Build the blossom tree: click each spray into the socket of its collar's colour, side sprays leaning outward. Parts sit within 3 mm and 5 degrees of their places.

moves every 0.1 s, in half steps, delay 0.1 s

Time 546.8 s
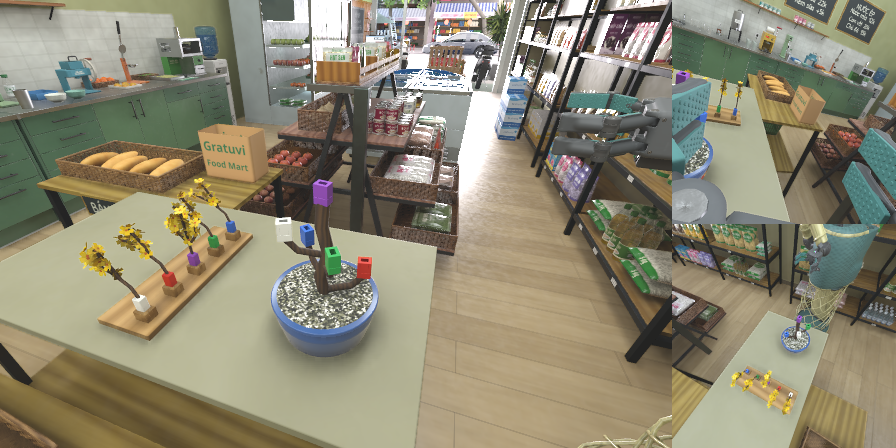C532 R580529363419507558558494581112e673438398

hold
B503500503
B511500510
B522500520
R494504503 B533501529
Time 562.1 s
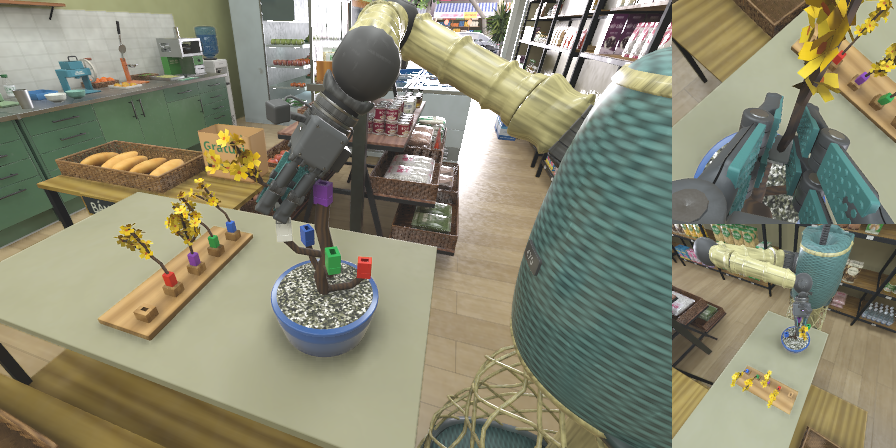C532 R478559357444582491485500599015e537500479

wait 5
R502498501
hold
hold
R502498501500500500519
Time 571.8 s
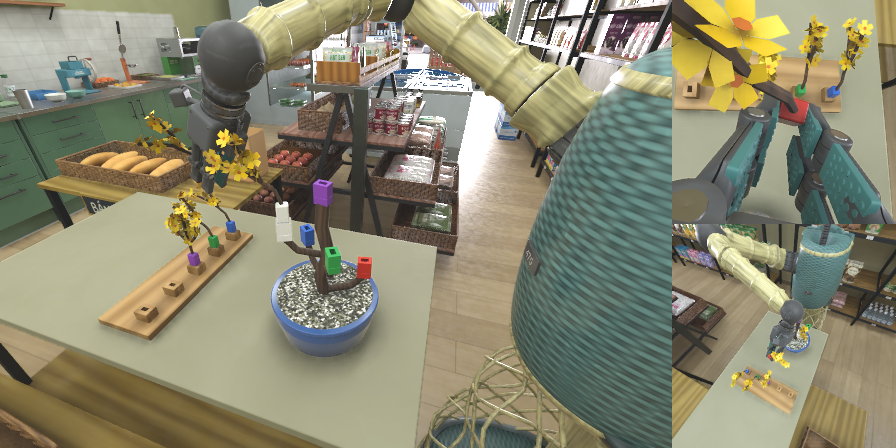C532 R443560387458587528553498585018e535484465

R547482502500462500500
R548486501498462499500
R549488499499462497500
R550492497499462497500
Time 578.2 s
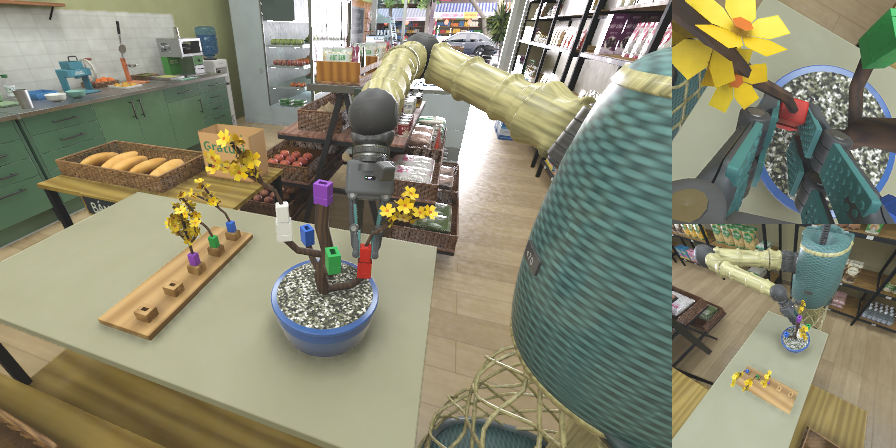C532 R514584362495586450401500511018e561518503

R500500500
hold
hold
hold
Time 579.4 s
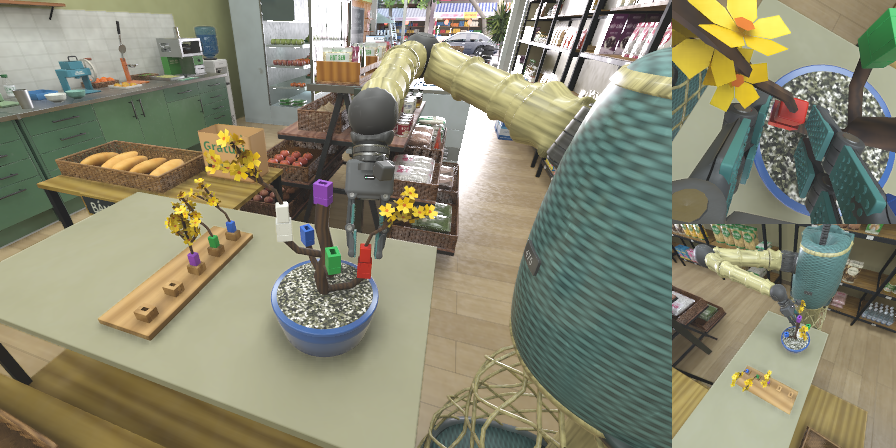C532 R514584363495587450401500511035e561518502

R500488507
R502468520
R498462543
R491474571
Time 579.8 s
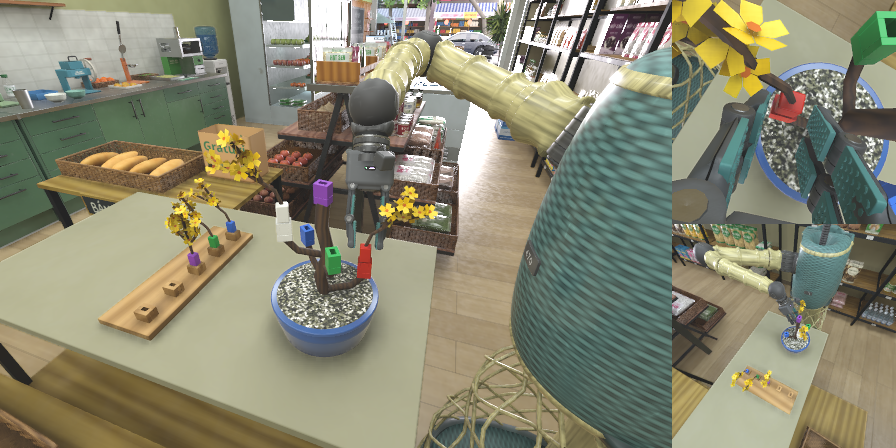C532 R514579366494587451401500511034e564517504

R479488592
R468498597
R460506595
R454512591501502498500
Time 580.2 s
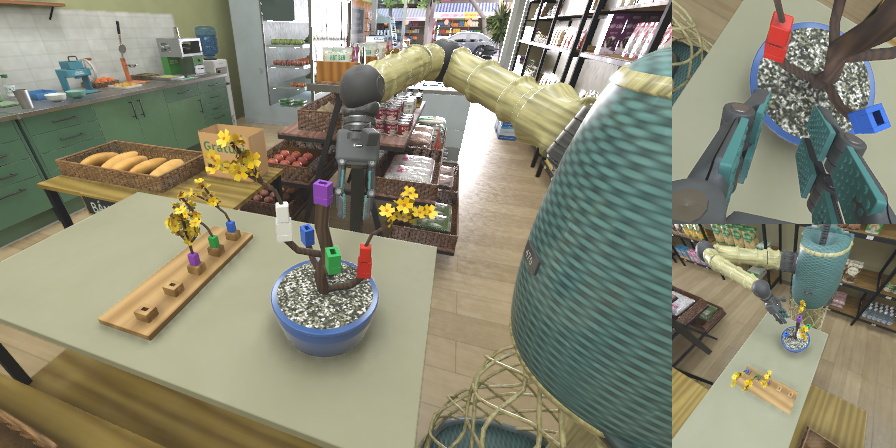C532 R509577386494587450401500511034e580522512

R446516589501504498500
R439518585500506500500e523528511
R435522580500508500500
R429526574501508498500
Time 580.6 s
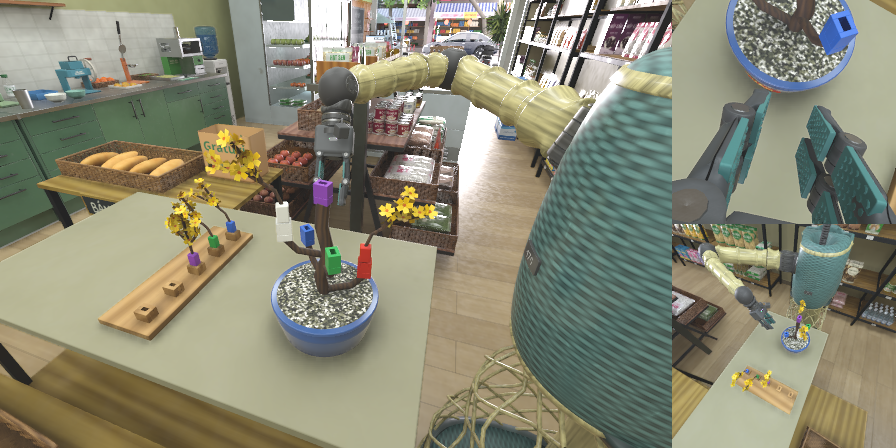C532 R497580405494586450401501514034e588528516

R424528567503508499500
R418528561503508499500
R415530554500508500500
R412532551500508500500
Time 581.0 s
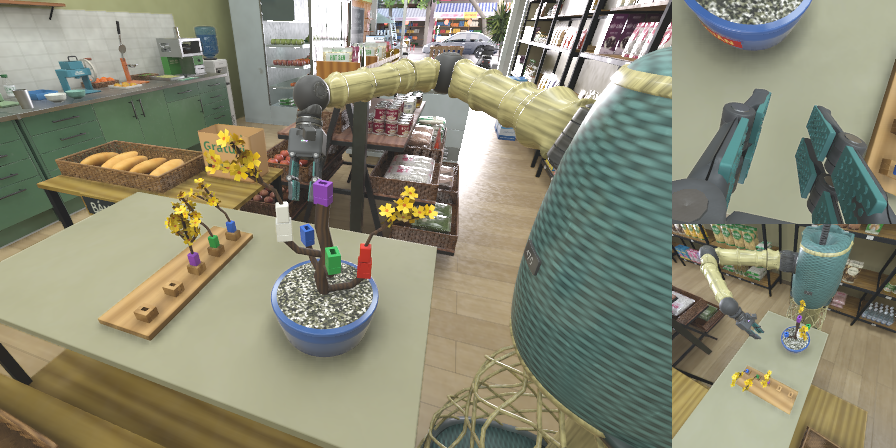C532 R480586420492586450402502519034e586531515

R410532547502508501500
R407534540502508501500e446512482
R404534537501510498500e440516479
R405534535501510498500
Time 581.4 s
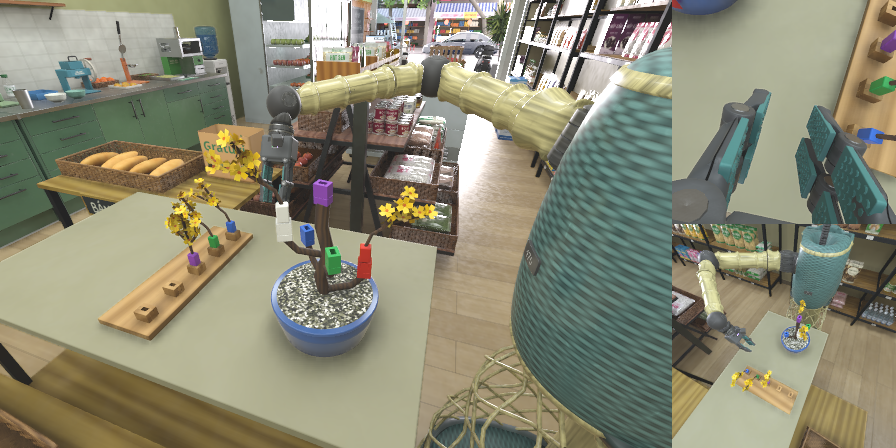C532 R460594430490586450403503525034e575533512

R407532531502510501500
R412530527502510501500
R426524519
R444520513502504501500
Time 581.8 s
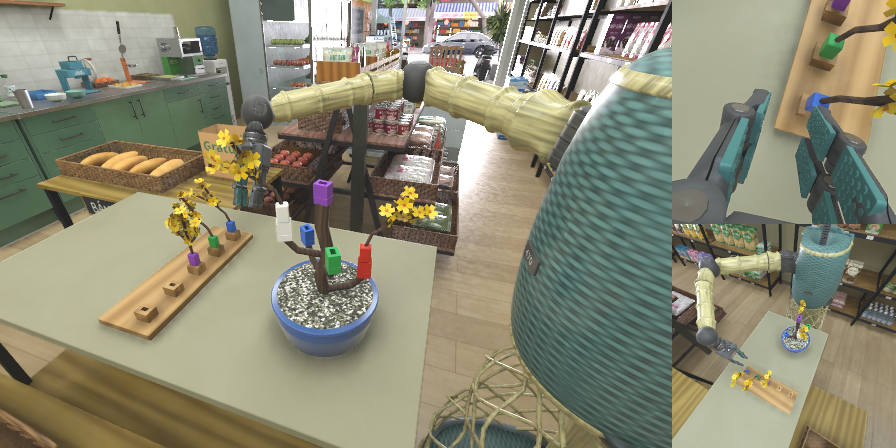C532 R441601438488586451405504531034e562536506

R465512508
hold
R498500496499502502500
hold
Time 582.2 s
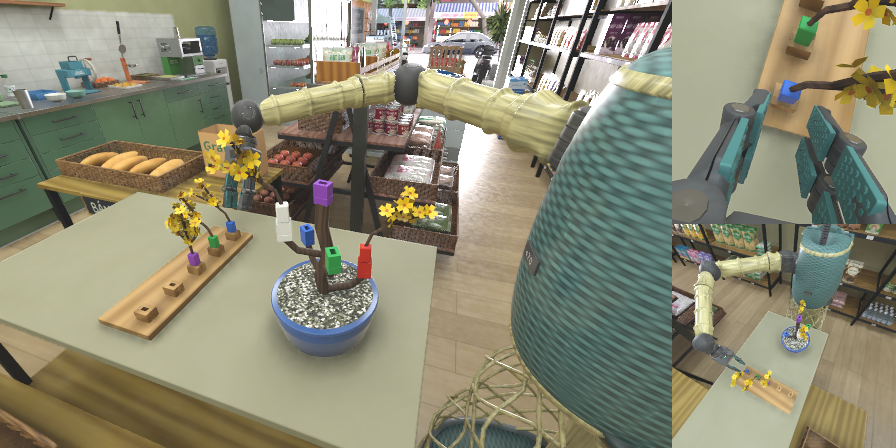C532 R435603439487587452405504532034e556537503

hold
hold
R498512492502500501500
R496526484
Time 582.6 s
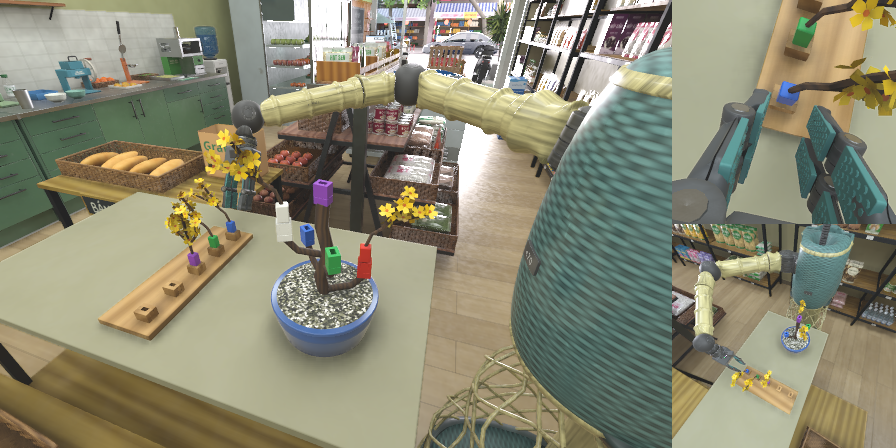C532 R435603439487586451406504533034e556537503

R494538478
R494542475
R496534479
R497526485502502501500
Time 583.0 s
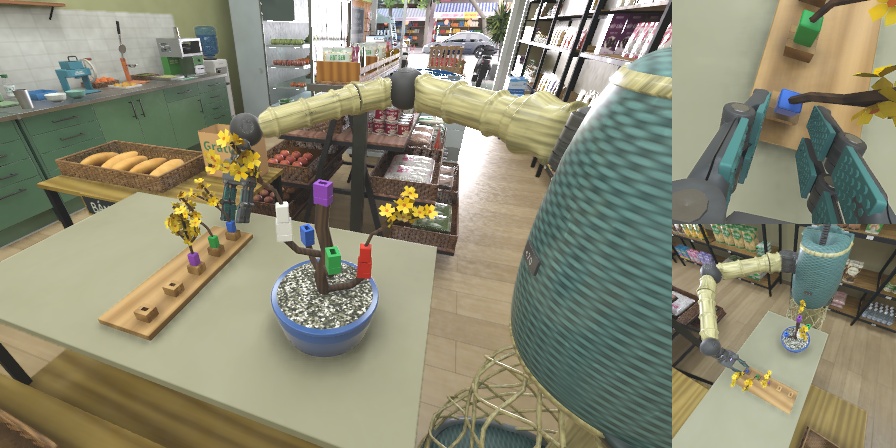C532 R433612434487587452405504532034e553540502

R497518489
R499510495500500500500
R499502497
hold
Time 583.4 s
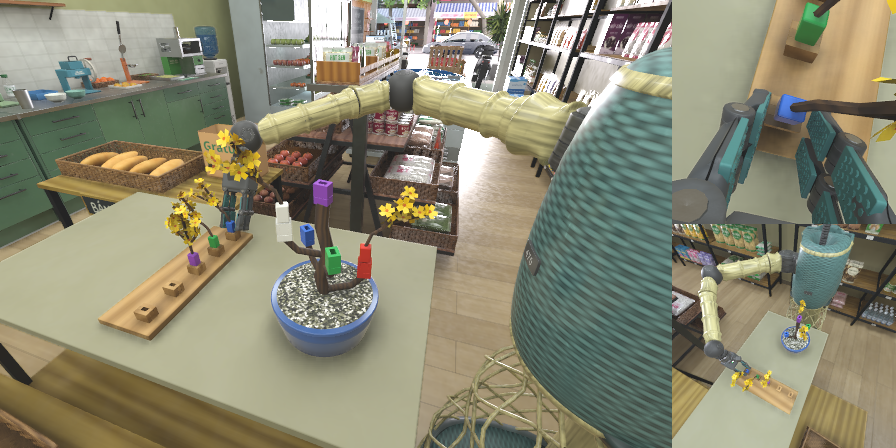C532 R433615433486587452406503533034e552541501

R501498498500500500478
hold
hold
hold
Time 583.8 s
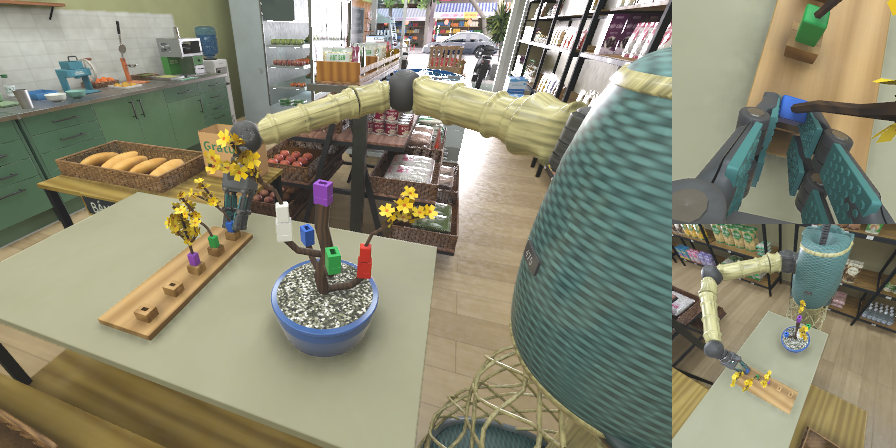C532 R433615433486587452406503533018e552541501

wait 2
R498492499
R498482499
R501470498
R505464496
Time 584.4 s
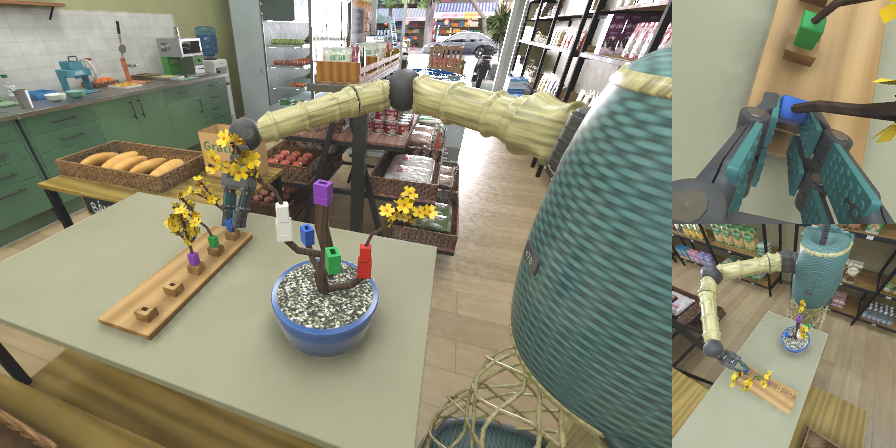C532 R433613433486587452406503533018e552541501

R520462482500504500500
R541458466500510500500
R561454452500516500500
R571452442500518500500
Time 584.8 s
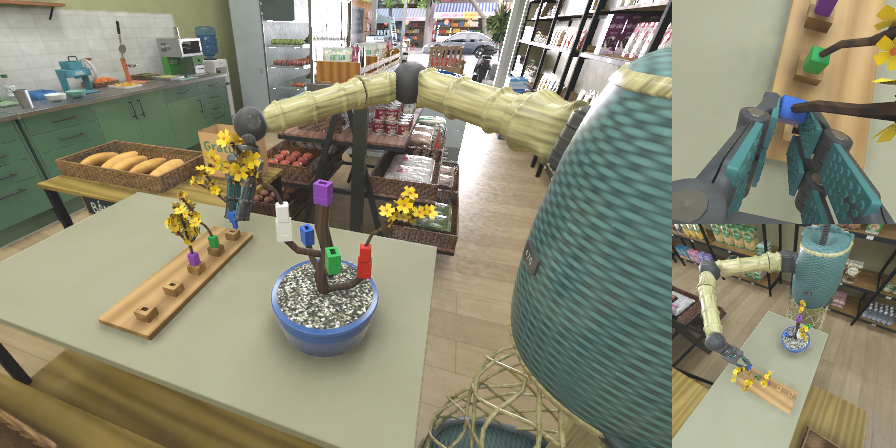C532 R439604428483587453408503538018e556536503

R577456441500518500500
R578458439500518500500e547470518
R579458440500520500500e544472516
R582458439500520500500e538468511
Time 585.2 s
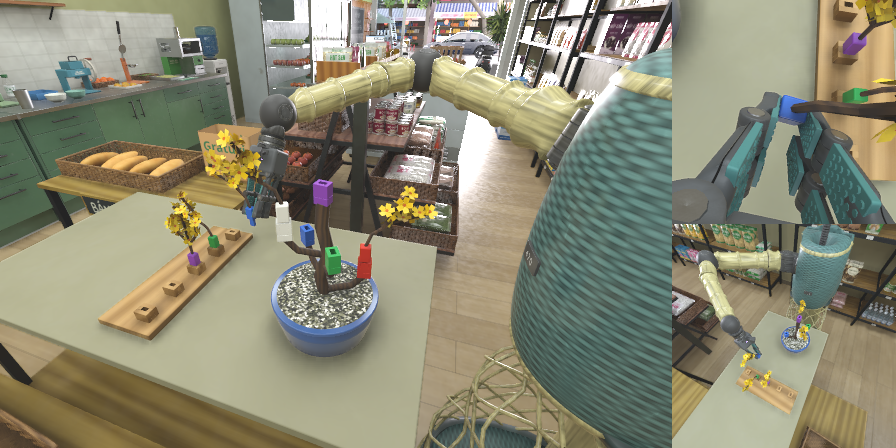C532 R456594415476587457414502551018e567528508

R581458441500522500500e536466510
R580460443498526499500e534470509
R581460445500528500500
R581460445500528500500
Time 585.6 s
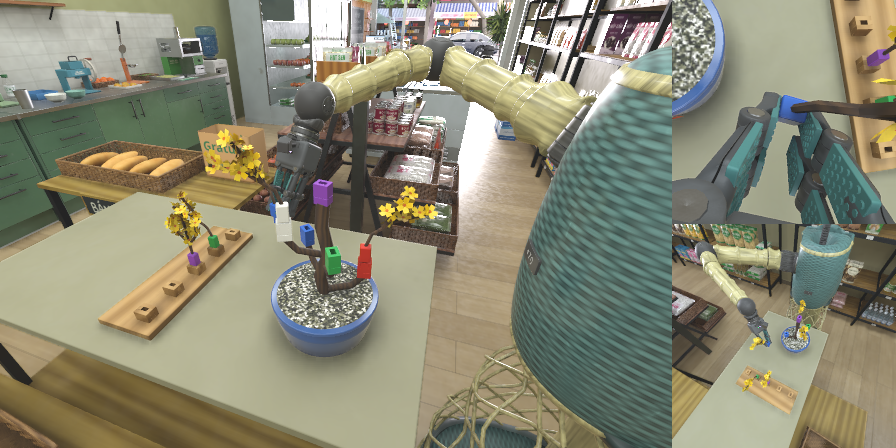C532 R473585402467587462425501567018e575521510

R579458444501530498500
R576458442501530498500
R570462444500528500500e493458484
R563466449500524500500e487462483
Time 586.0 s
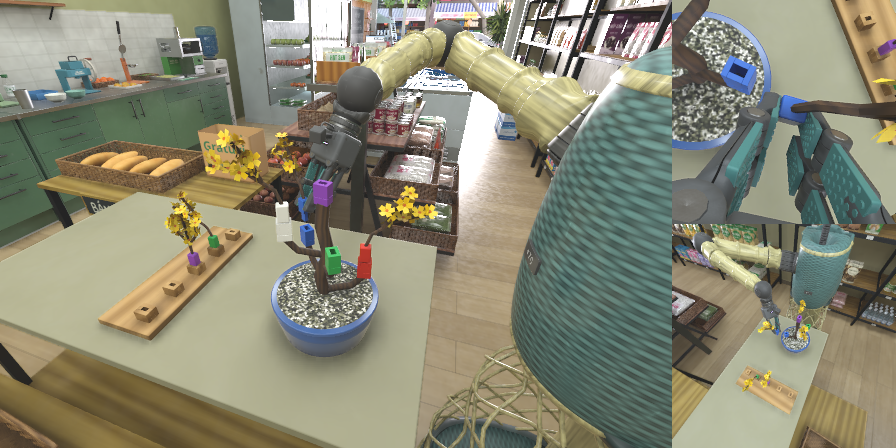C532 R491576390459587471442500582018e578511509

R549474459501518498500
R533482471501510498500
R516490484500504500500
hold
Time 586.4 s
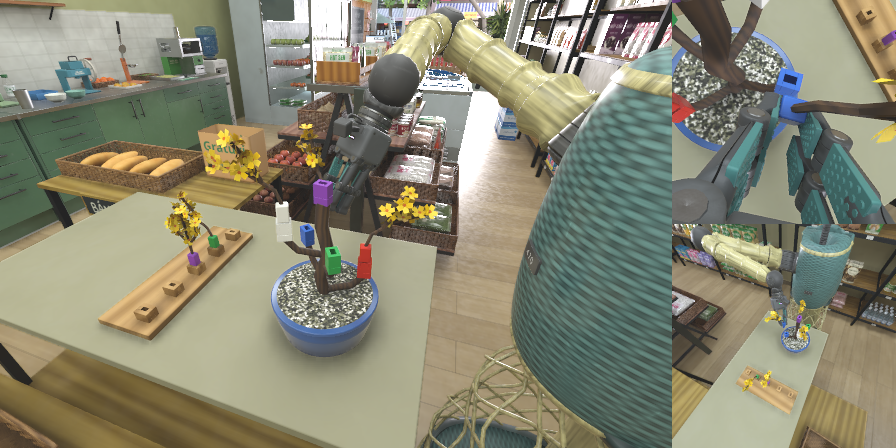C532 R500571383456587477452499588018e575503505

hold
hold
R484500491
R471500483
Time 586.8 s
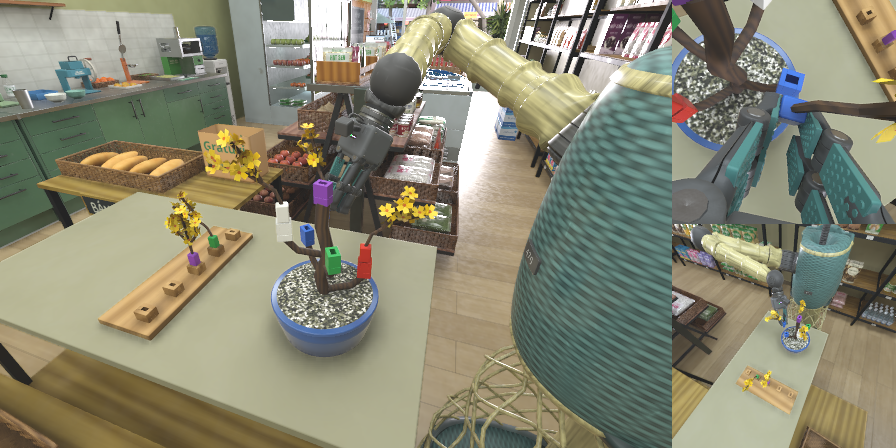C532 R500571383456587476452500588018e575503505

R464502479
R464504481
R473506487
R484506491
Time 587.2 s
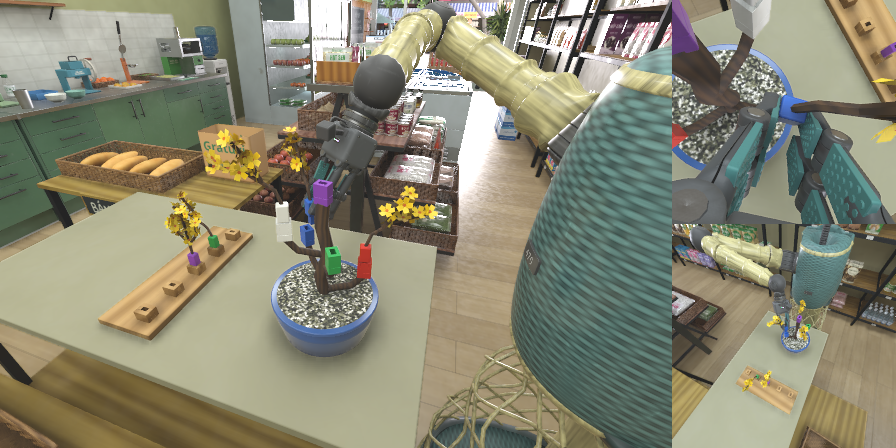C532 R493572379456587477452500588018e568501501

R493506496
R498506499
hold
R501500498
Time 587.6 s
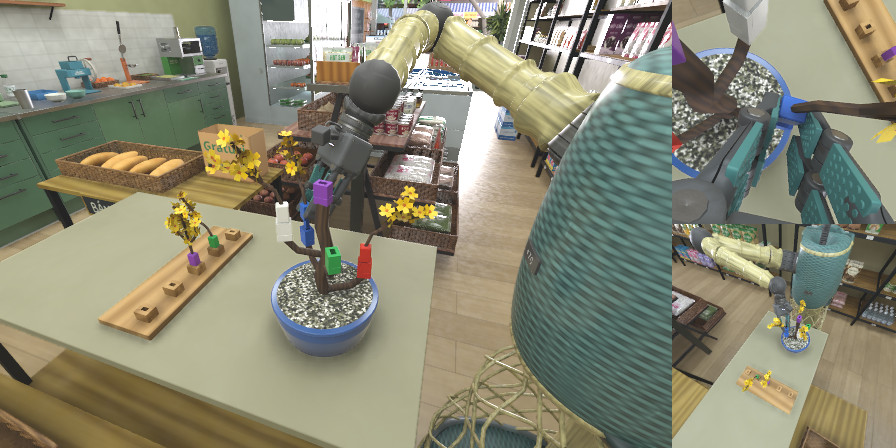C532 R491573378456587476452500588018e566501499

hold
hold
R500500500
R500504500
R500508500
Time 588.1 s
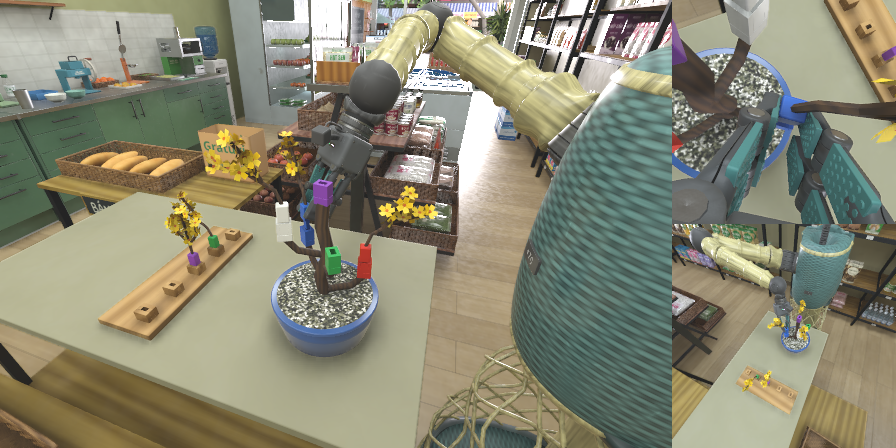C532 R491573378456587476452500588018e565501499

R500510500
R500510500
R498510499
R498510499
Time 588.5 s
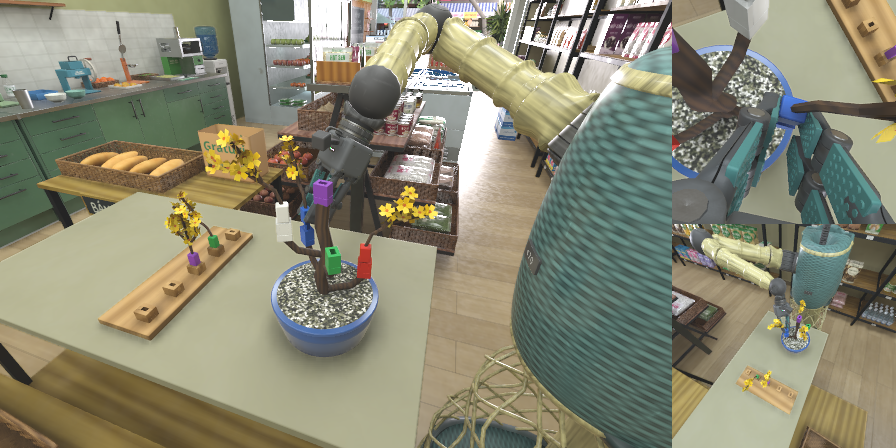C532 R491576378456587476452500588018e565502500

R500510500
R500510500
R500510500
R500510500
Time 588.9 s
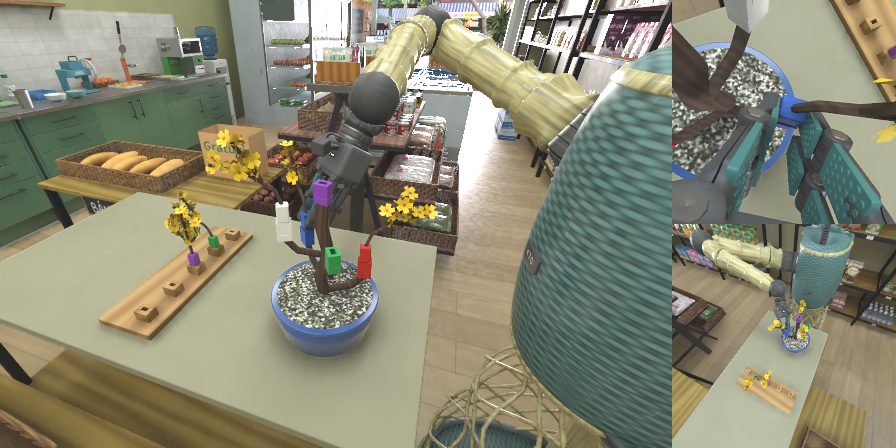C532 R491578378456587476452500588018e564503499

R500512500
R500514500
R499520502e495514501
R498500499500500500500
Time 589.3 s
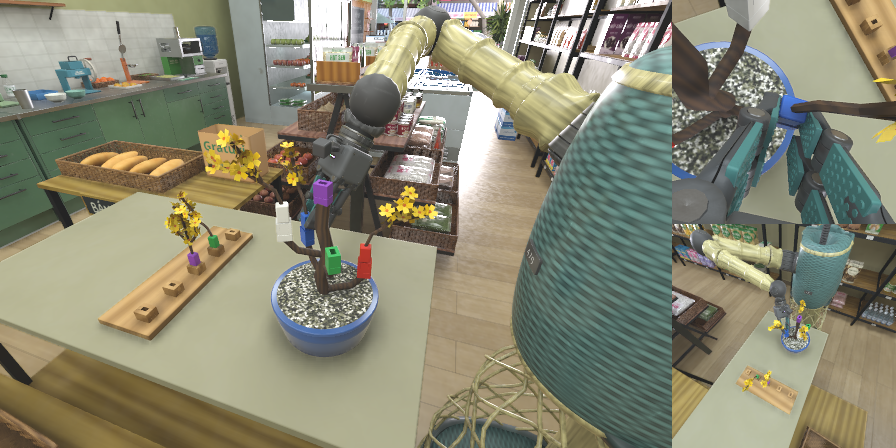C532 R491578378455586476452500588018e564504500

hold
R500500500501500498500
hold
hold
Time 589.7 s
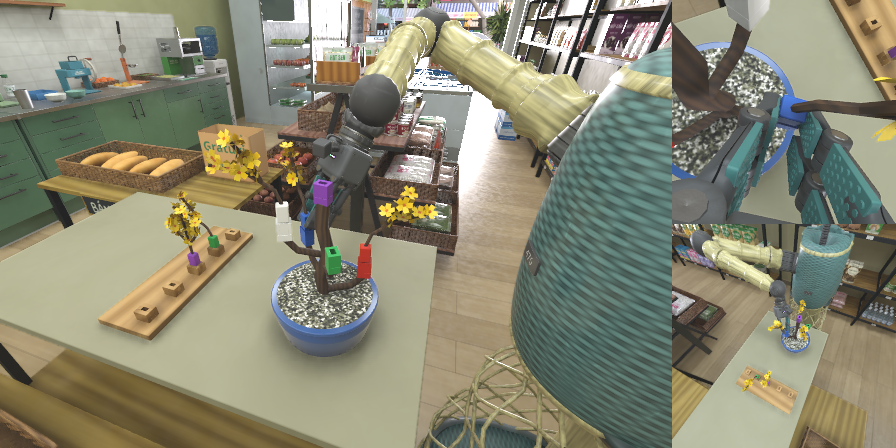C532 R491578378455586476452500588018e564504500

hold
R500498500501502498500
hold
hold
R500498500501502498516
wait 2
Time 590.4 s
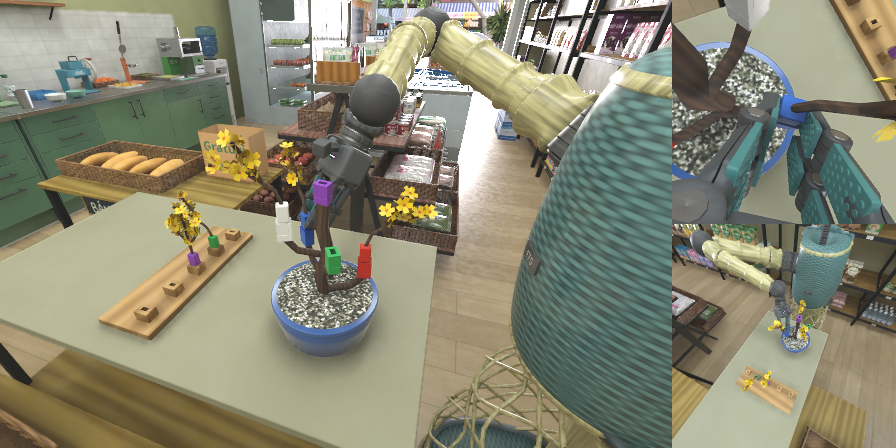C532 R491578378455586476452500588023e564504500

hold
R505488503
R516470509
R519456527
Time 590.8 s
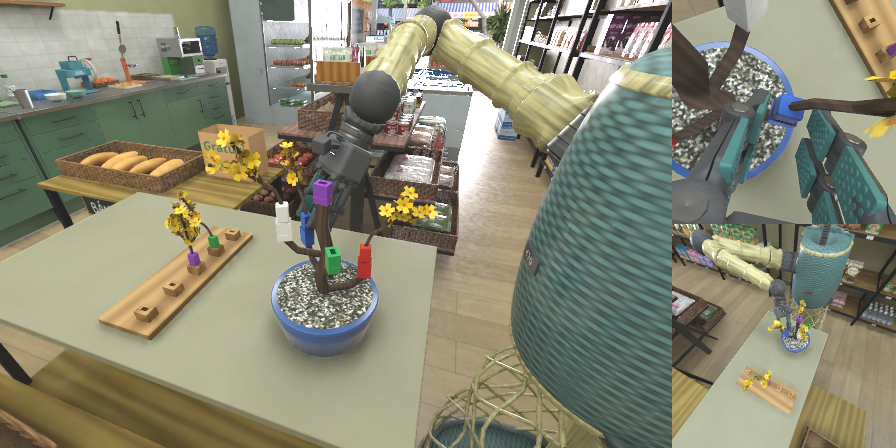C532 R492576378456587477453500588034e565503500

R514456555501502498500
R498466578499508497500
R481480588499516497500
R461492586501522498500
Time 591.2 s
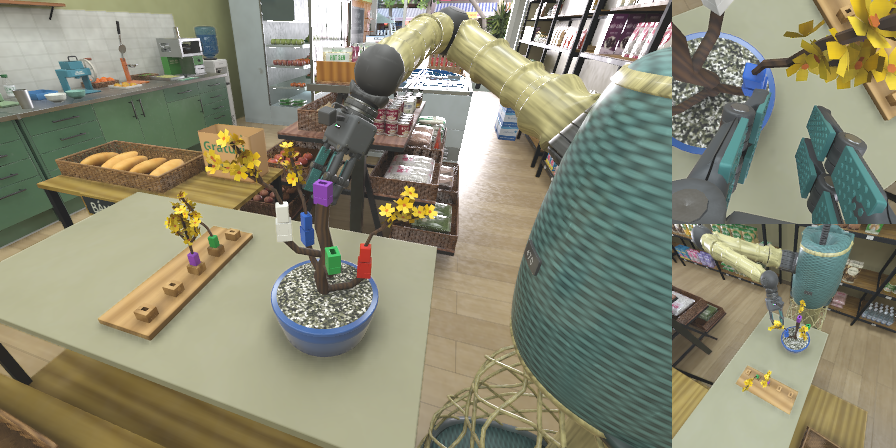C532 R493568392456587478457500590034e579503506

R446504580502526497500
R433512570502528497500
R424518558504528498500e471506494
R416526544503526499500e452500483
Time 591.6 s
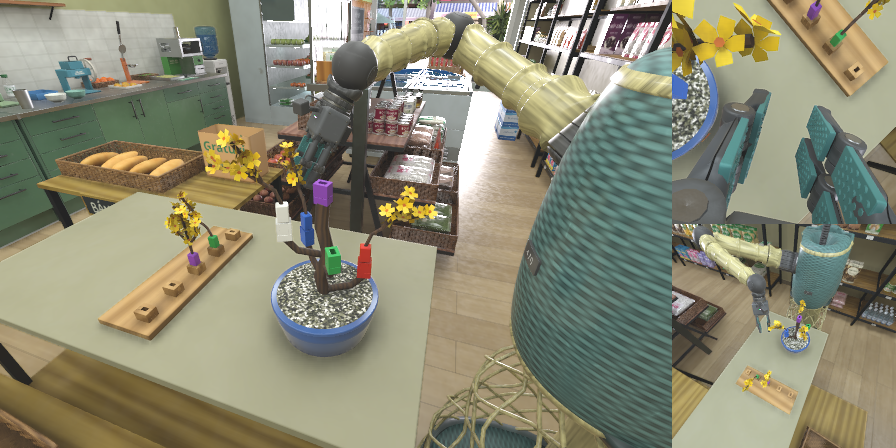C532 R481569409455588487475501597034e584506509

R409532528501526498500e438496475
R409534514501526498500e424496467
R407538504501526498500
R408542495501524498500
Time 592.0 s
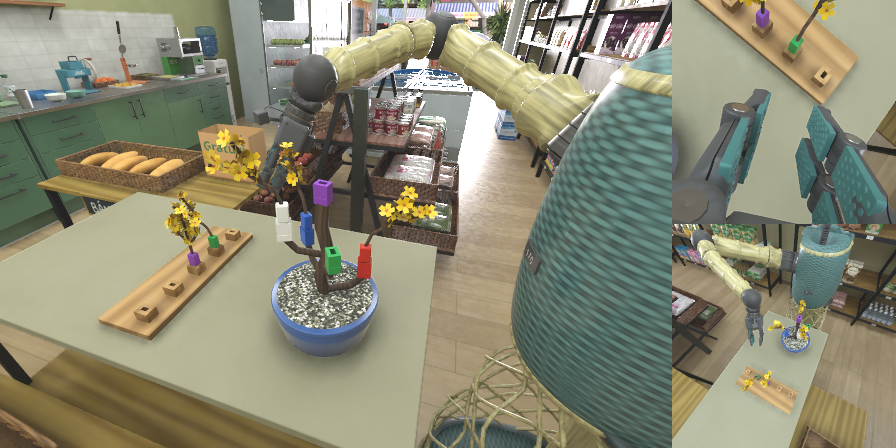C532 R462576415455589497494501600034e572506504

R410544487503524499500
R413546482501526498500
R416550481501528498500
R423554481500528500500e417520447
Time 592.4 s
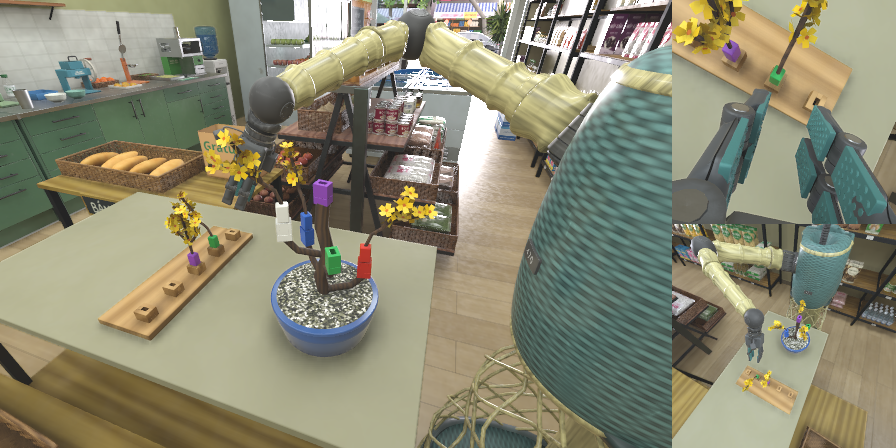C532 R443586413458590505513500599034e553506494

R433554484500528500500
R449548489500522500500
R466540494500514500500
R483528497
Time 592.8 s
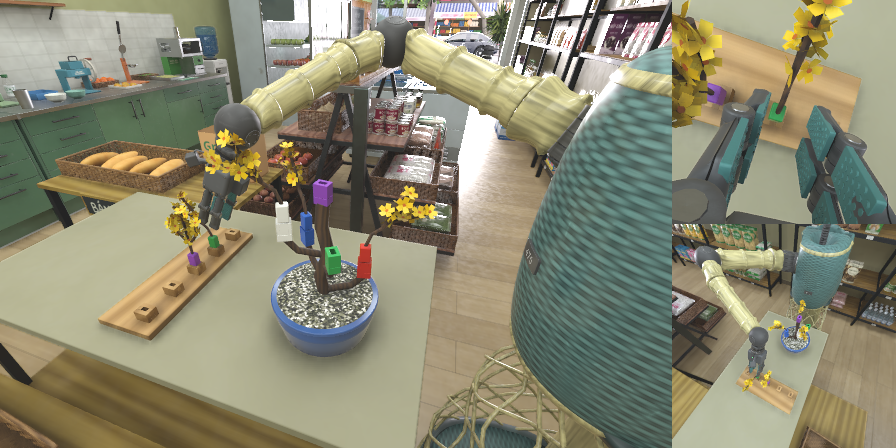C532 R430597410460591513530500595034e538510483

R493512496
R498502496502502501500
hold
R501500498500500500500
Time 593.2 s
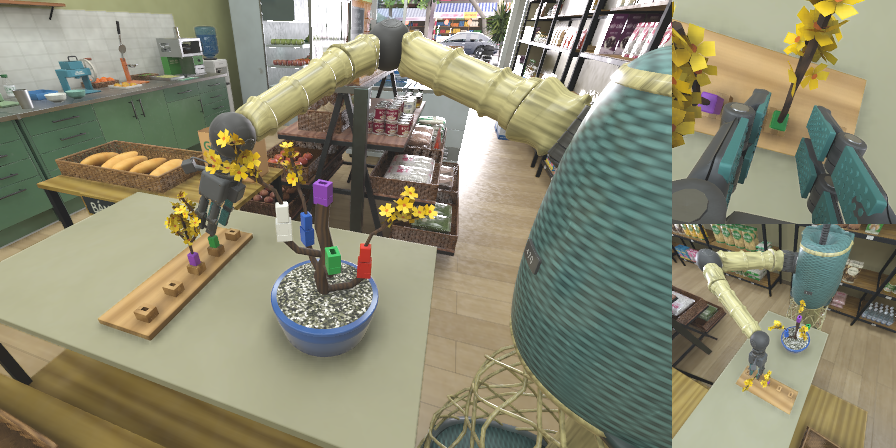C532 R428599410461591514533500594034e535511481

R497508501
R492522502
R485534503
R481542505
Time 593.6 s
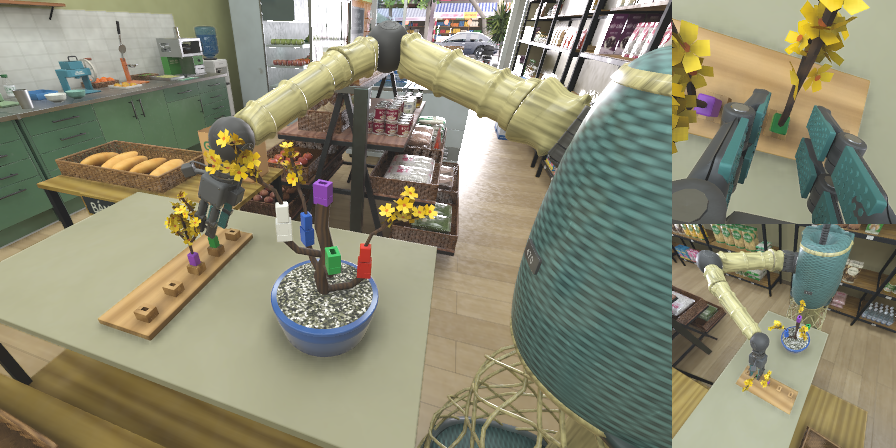C532 R427602410461591514533500595034e534512481

R483540506
R486532504
R490522501
R496514500
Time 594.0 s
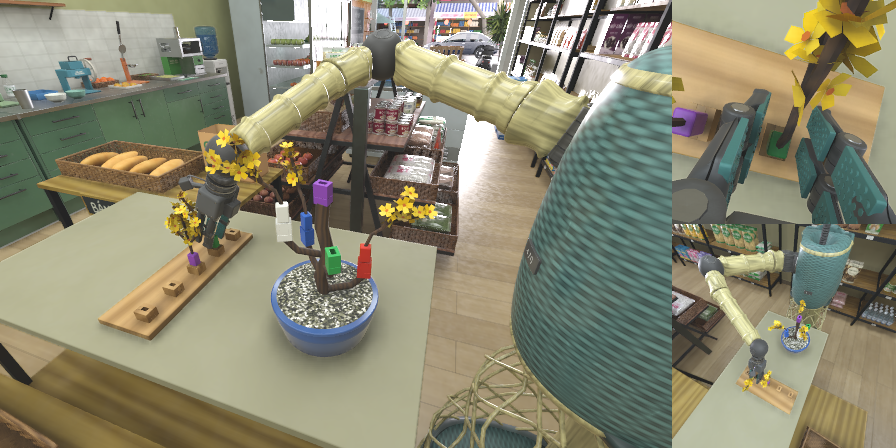C532 R423610412461591514533500595034e531517479

R497506501
hold
hold
R501498498498500499475
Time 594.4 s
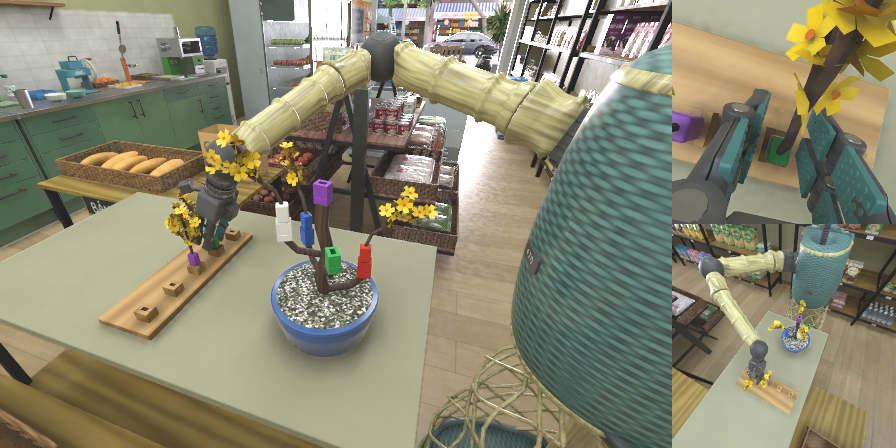C532 R423612412461591514532500595034e530518479

hold
hold
R500500500
hold
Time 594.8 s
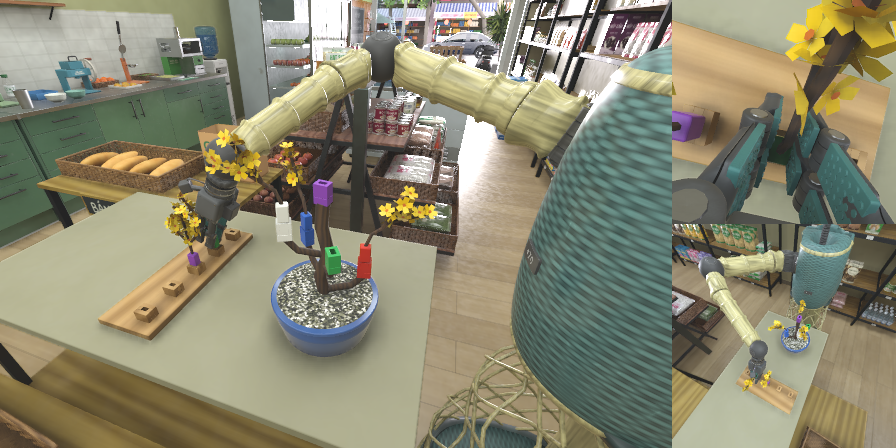C532 R423612412461591513532500595015e530518479

hold
R500492500
R500484500
R501472498
R502462497
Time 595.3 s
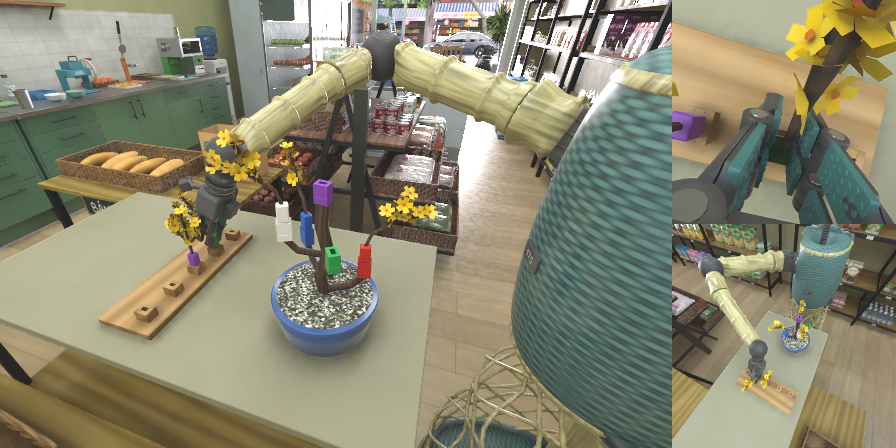C532 R423610412461591513532500595015e531517479

R510450494502492501500
R520442493502484501500e529480522
R532436489500474500500
R539434486498468499500
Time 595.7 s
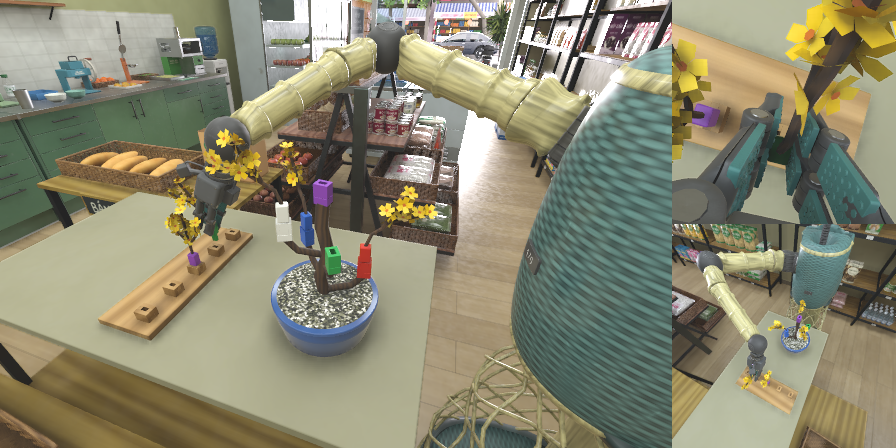C532 R425600411460591511527500596015e534513482

R542432480500464500500
R544430477500464500500
R546428473500464500500
R548426470500464500500
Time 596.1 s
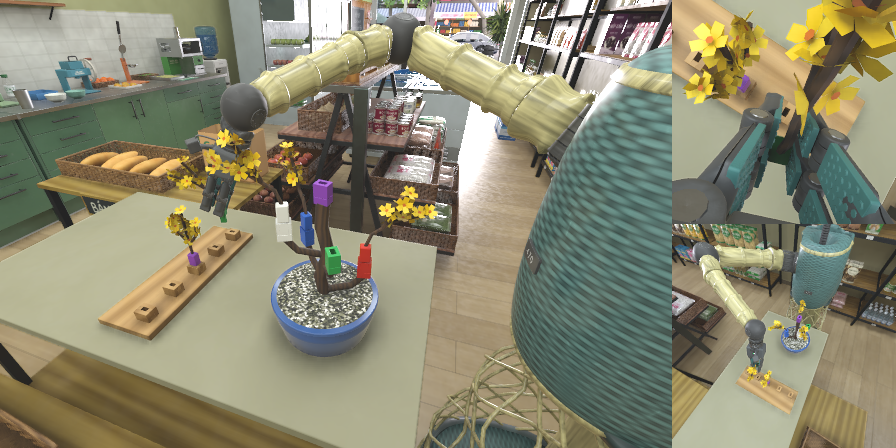C532 R434585407458591501501500600015e544507488

R547426467500466500500
R547426463498466499500
R547426460498466499500e527490513
R549428457500466500500
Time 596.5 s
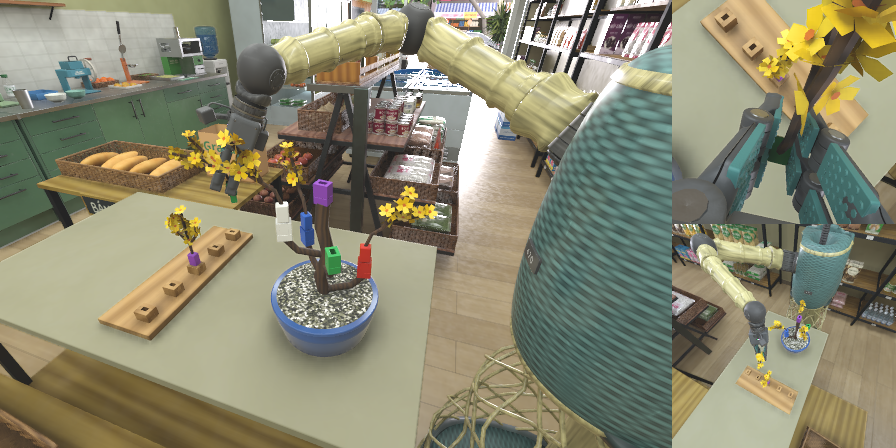C532 R444569400459590489475500597015e552502492

R548430454500466500500
R547430451498466499500
R547436447498466499500
R548440445500466500500
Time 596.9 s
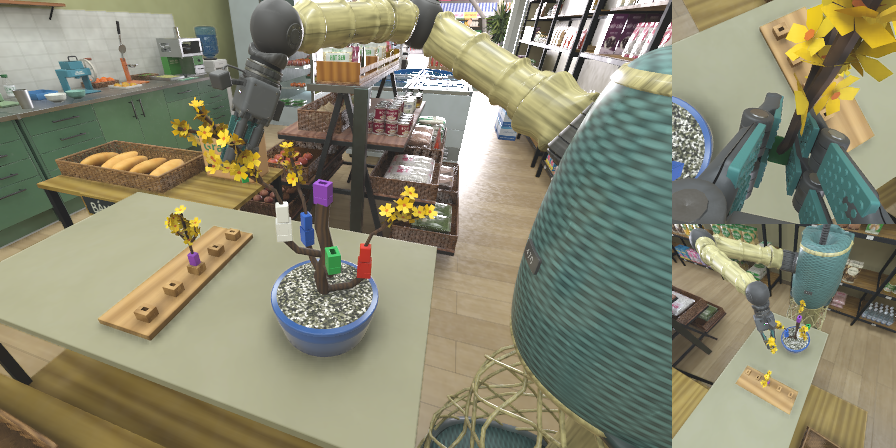C532 R455553391462590479451500587015e557499493

R550446443500464500500
R550452439498464499500
R548460438498464499500
R550466439500464500500
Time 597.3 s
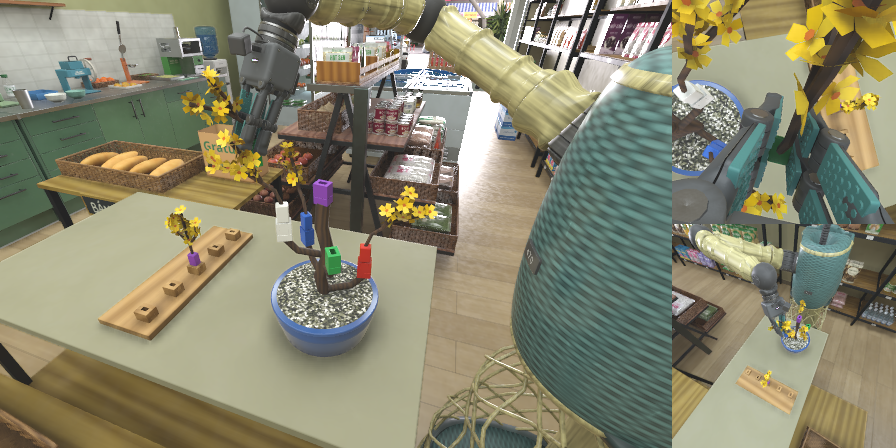C532 R466541378469590470430500572015e557495492

R551476437500462500500e479504488
R551484437498462499500e473510487
R548496438498464499500
R549506441498464499500
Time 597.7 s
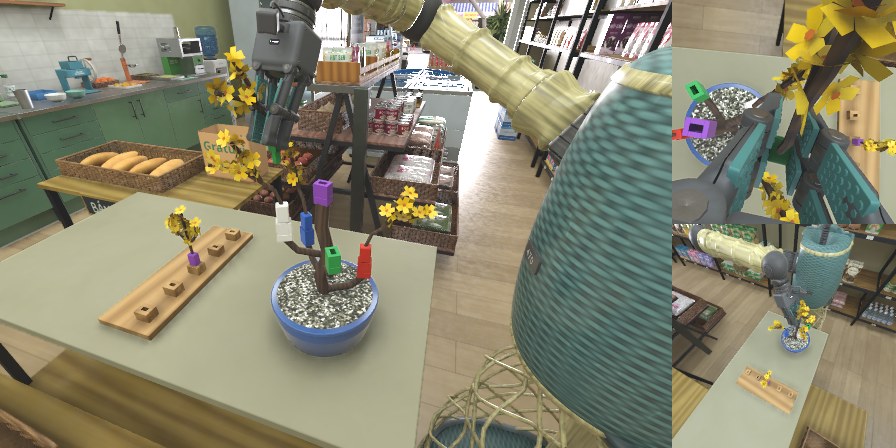C532 R477535365478590462413499550015e553495489

R550514443498462499500
R545522447498462499500
R543532451498464499500
R542540455498464499500
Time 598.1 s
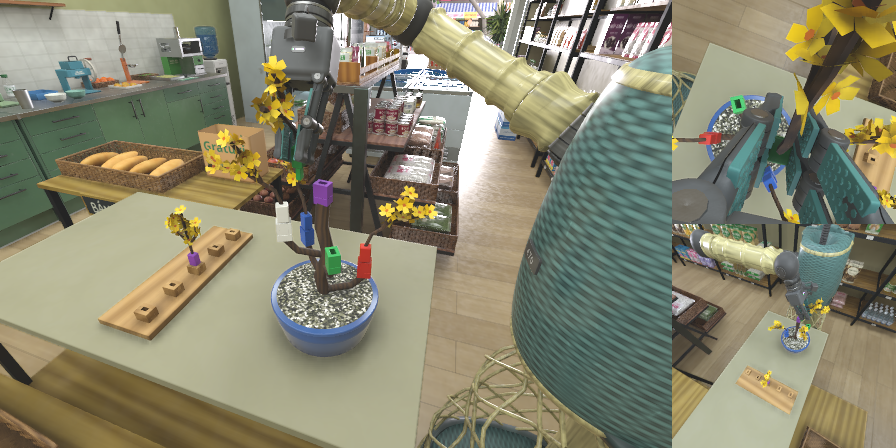C532 R488538353489590457403499523015e547497486

R539546460500464500500
R535550467500464500500
R529552475498466499500
R522552483498468499500
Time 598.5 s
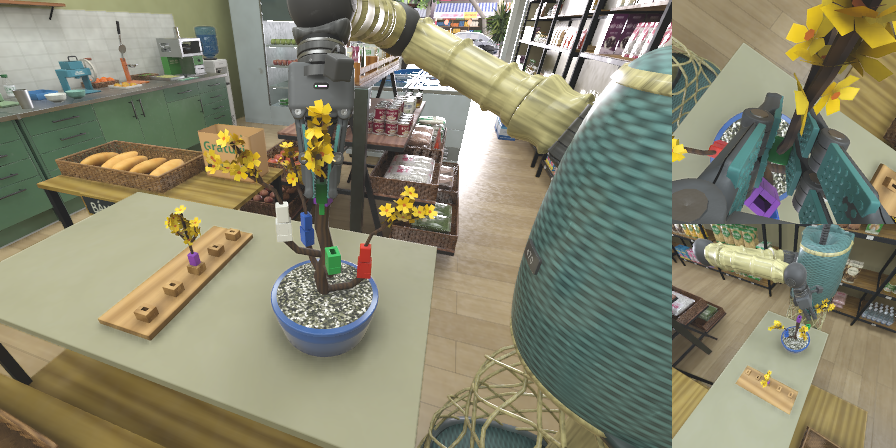C532 R497548344501590456400499496015e539504482

R513546489500476500500
R509534493500484500500
R504518498501492498500
hold
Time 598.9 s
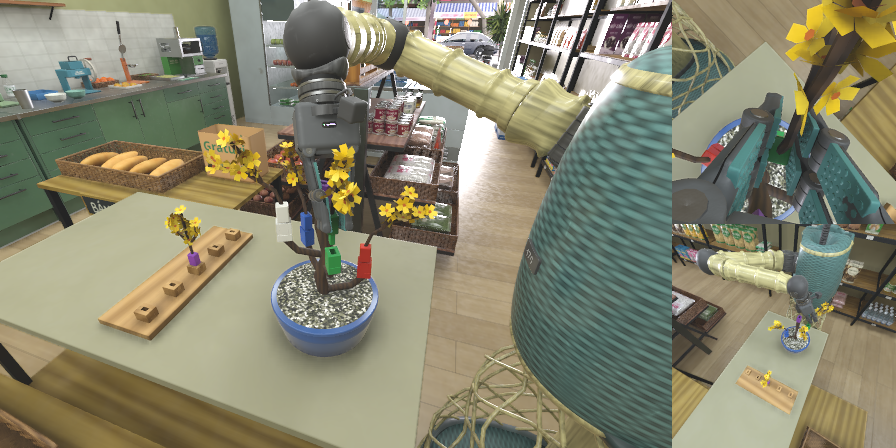C532 R500557342510589456403500478015e534511481

R500500500500500500500
hold
hold
R499504497e497508501
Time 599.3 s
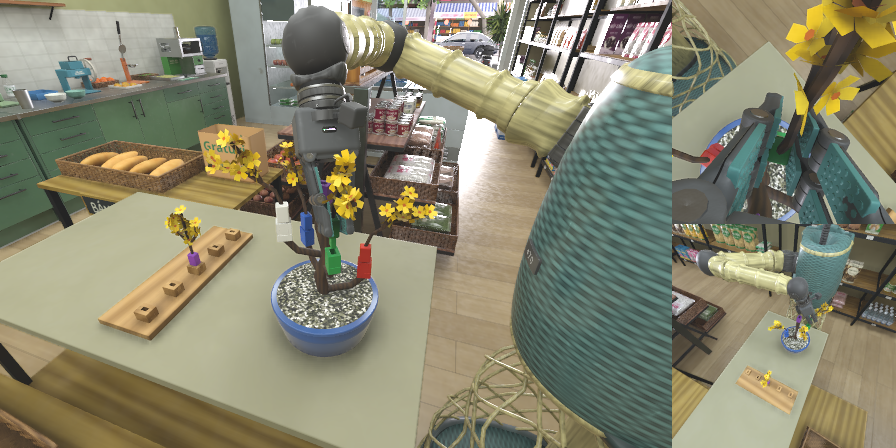C532 R500558342511589456403500476015e534512481

R499508497e496510500
R500510500
R500508500
hold
